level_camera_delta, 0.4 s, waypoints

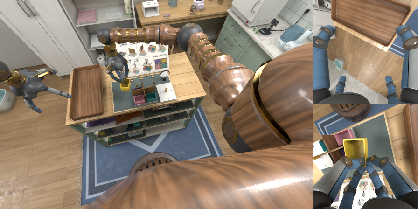R -233 681 570, 9 98 -16, -61 18 77, 3, tips 0 -13 179, 13 0 179, 0 10 179, -12 1 180. L -587 568 398, -19 91 36, 96 26 -15, 195, tips 0 110 179, 110 0 179, 0 -110 179, -110 0 179. Camera 1728, 0 88 48, 100 0 0

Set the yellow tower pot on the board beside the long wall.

R568467552495547501497t500511493i485500491m500486491r516497490 L500500500
